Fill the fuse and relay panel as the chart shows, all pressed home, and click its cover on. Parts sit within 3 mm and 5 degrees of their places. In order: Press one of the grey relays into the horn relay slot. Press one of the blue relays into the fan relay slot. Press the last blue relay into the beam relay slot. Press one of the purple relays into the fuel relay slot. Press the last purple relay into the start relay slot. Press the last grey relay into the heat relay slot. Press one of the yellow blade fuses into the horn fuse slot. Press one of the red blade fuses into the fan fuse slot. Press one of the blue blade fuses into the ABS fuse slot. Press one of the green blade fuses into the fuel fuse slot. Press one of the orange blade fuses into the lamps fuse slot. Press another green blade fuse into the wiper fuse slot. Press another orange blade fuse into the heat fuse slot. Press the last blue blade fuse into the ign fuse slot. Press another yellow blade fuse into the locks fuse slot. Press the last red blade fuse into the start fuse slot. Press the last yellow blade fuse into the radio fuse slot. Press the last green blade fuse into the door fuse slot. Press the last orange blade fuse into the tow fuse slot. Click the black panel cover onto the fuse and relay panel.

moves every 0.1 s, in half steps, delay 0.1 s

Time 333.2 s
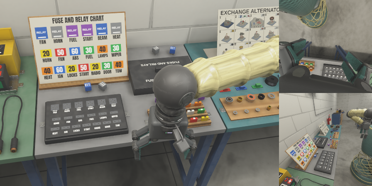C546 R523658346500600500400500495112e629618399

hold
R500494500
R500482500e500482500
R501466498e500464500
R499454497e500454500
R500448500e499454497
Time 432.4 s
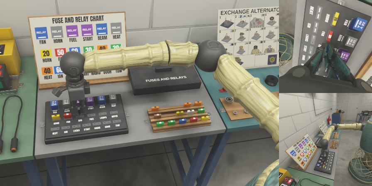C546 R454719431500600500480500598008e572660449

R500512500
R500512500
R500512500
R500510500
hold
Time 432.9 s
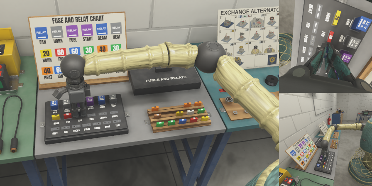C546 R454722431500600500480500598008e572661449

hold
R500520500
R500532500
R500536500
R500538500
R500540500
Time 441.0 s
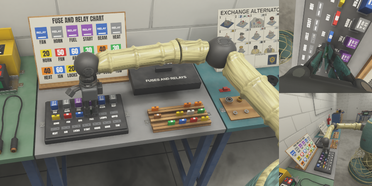C546 R465722433500600500480500598008e583660454

R500510500
hold
hold
R500520500
R500532500
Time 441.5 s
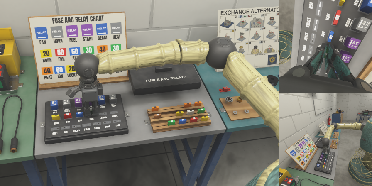C546 R465722433500600500480500598008e583661454

R500538500
R500540500
R500542500
R500542500
R500522500
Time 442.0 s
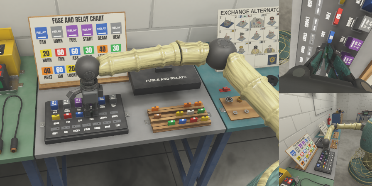C546 R465725433500600500480500598008e583662454

R500510500
R500504500
R500498500
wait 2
R500496500500500500514
Re500504500
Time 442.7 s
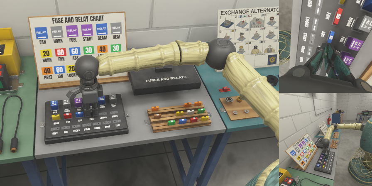C546 R465725433500600499480501598008e583661454

hold
hold
R498490499
R501470498
R515458501
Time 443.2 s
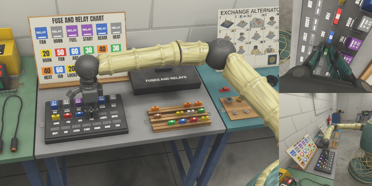C546 R465724433500600499480501598022e583662454

R538460506
R566470512500500500518
R592480516e588490532
R610488518e602500535
R613494517e610502531
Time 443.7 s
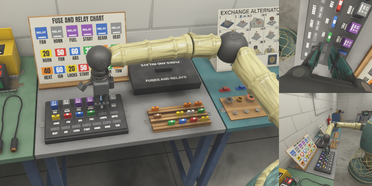C546 R478715435500600500480500598036e596656459

R614498519e612500525
R616500520e616500520
R616502520e611504514
R612506519e609508509
R602512516e600510504
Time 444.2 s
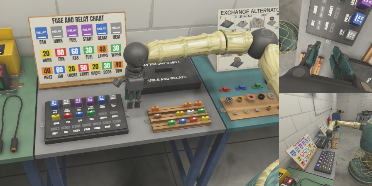C546 R509714441499600500479500598040e626657466

R590516514e589512500
R566520510
R540526507
R520524503
hold
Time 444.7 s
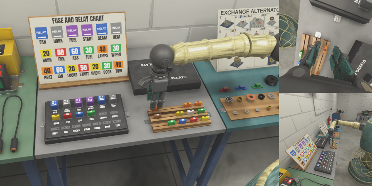C546 R529719444500600500479500598040e647660467

hold
hold
hold
R500514500500500500482
R500528500
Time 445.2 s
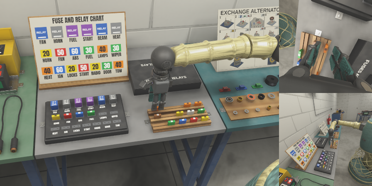C546 R530720445500600499480500598040e648660467

R498536499
R498532499
R501522498
R501512498
hold
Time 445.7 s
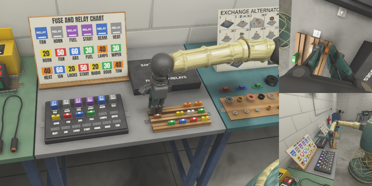C546 R530728445500600499480501598022e648663467

hold
R500500500500500500478
hold
hold
hold
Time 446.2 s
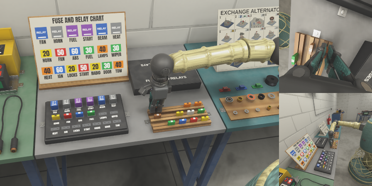C546 R530728445500600499480501598008e648663467

hold
hold
R498474499e498492499
R492452497e492484499
R470442494e470478501
R446448490e441478501
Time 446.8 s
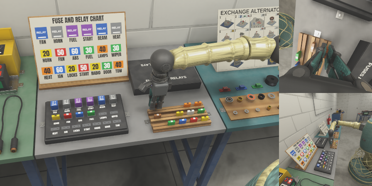C546 R529722445500600499480501598008e648662467

R418464487
R396474482
R386486481
R382494481e382500487
R386502481
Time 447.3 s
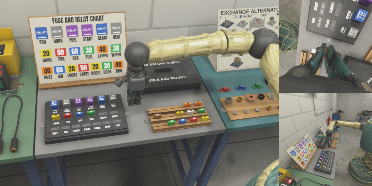C546 R504714440501600499480501598008e624656466

R390506482
R402510484
R418516485
R444522490
R468524495
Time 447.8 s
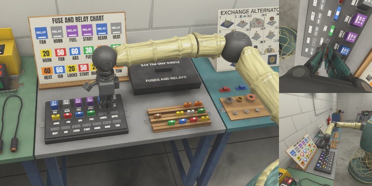C546 R480716436501600499480501598008e598657460

R486516497
hold
R502502501
hold
hold
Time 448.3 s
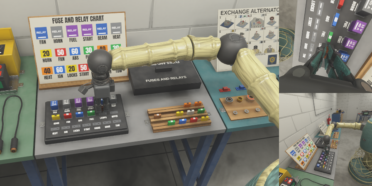C546 R476720435500600500480500598008e594659459

hold
R502502501
R502508501e504508501
R503512499e497514501
R501514498
R500512500
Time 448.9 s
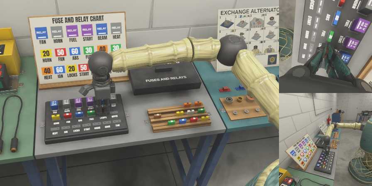C546 R476722435500600499479501598008e594660459

R500512500
R500508500
R500508500
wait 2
R500520500
R500532500
R500536500
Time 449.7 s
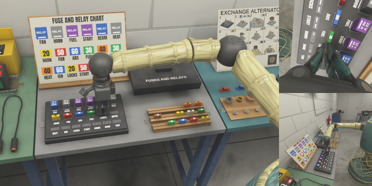C546 R476723435500600500480500598008e594662459

R500540500
R500540500
hold
R500524500
R500510500
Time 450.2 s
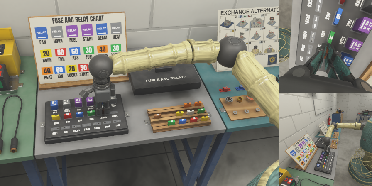C546 R476725435499600500480500598008e594662459

R500504500
R500498500
hold
hold
R500498500501500498514
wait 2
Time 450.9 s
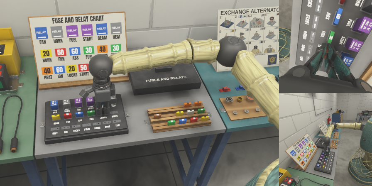C546 R476725435500600499480501598008e594662459

hold
R500488500
R500468500
R516456497
R542458493
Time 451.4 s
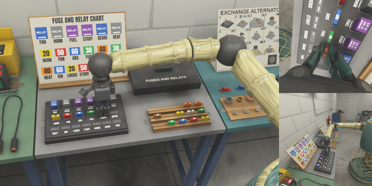C546 R476722435500600499480501598022e594660459

R573470491500500500518e565492520
R599480487
R615490484
R620496482
R620498482
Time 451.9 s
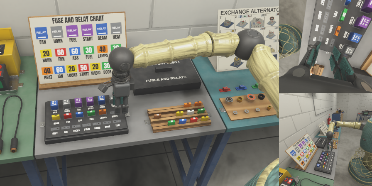C546 R497714433500600500480500598040e613656464

R622500482e611508510
R622502482
R620506483
R609508484
R594514485
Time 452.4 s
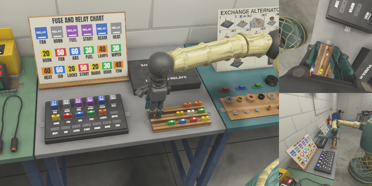C546 R526714429499600500480500598040e644657467

R569520490
R544526494e544520496
R523522495
R509512499
hold
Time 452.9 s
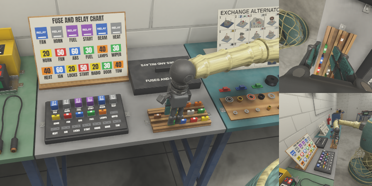C546 R546720427500600500480500598040e660660465

hold
R499514497500500500482
R501530498
R501536498
R500532500
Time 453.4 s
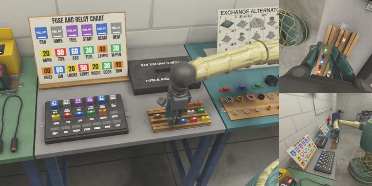C546 R547723426500600499480501598022e660661465

R500522500
R501512498
hold
hold
R498500499500500500478
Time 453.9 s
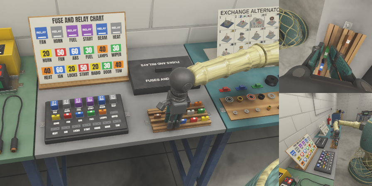C546 R547728426500600499480501598022e660663466

hold
hold
hold
hold
hold
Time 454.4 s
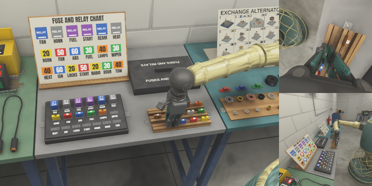C546 R547728426500600499480501598008e660663466

R498474499
R491450501e494482500
R466440506e472476503
R439450511e439480507
R409462518
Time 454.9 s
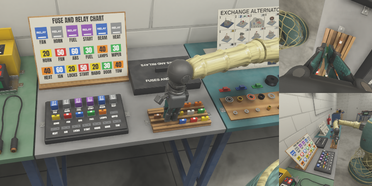C546 R542719427500600499480501598008e657660466

R389476522
R378488522
R373494525e387496498
R376502524e391502493
R382506524e392508489
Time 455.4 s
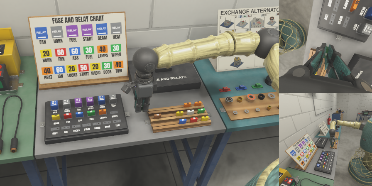C546 R512714433501600499480501598008e629656466

R394510521
R412516517
R439524511
R464526507
R484518503
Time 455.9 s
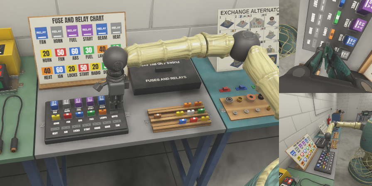C546 R489717437501600499480501598008e606658463

R495508503
hold
R502500501
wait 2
R500502500
R503508499
